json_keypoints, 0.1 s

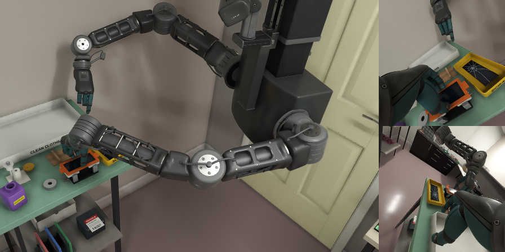R 593 -332 94, 12 -1 -99, 8 100 0, 39, tips 15 10 124, 15 84 126, 6 44 74, -10 40 66. L 669 -81 62, 0 0 -100, -32 95 0, 35, tips 15 -21 124, 24 -72 125, 7 -71 125, -10 -40 66. Base. Camera 742 819 907, -36 -70 -62, -91 39 9
{"right": {"points": [578.7, -331.1, 213.1, 590.7, -361.1, 93.9, 595.2, -302.6, 94.0], "thumb": [15.0, 10.0, 124.3], "index": [15.3, 83.7, 125.5], "middle": [6.2, 43.7, 74.0], "ring": [-9.8, 40.3, 65.8]}, "left": {"points": [668.6, -80.7, 181.9, 659.7, -54.5, 61.9, 677.4, -106.8, 61.8], "thumb": [15.0, -21.1, 124.1], "index": [23.6, -71.5, 125.2], "middle": [6.6, -71.3, 125.0], "ring": [-9.8, -39.9, 65.6]}, "base": [0.0, 0.0, 0.000]}

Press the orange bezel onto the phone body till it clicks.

{"right": {"points": [578.6, -331.1, 213.1, 590.6, -361.2, 93.8, 595.0, -302.5, 94.0], "thumb": [15.0, 9.7, 124.3], "index": [15.3, 83.8, 125.5], "middle": [6.2, 43.8, 73.6], "ring": [-9.8, 40.7, 65.5]}, "left": {"points": [668.6, -79.9, 170.9, 659.4, -52.7, 50.9, 677.6, -106.5, 50.8], "thumb": [15.0, -21.0, 125.0], "index": [23.6, -72.5, 125.1], "middle": [6.6, -73.3, 125.0], "ring": [-9.8, -40.2, 66.5]}, "base": [-0.1, 0.0, 0.000]}
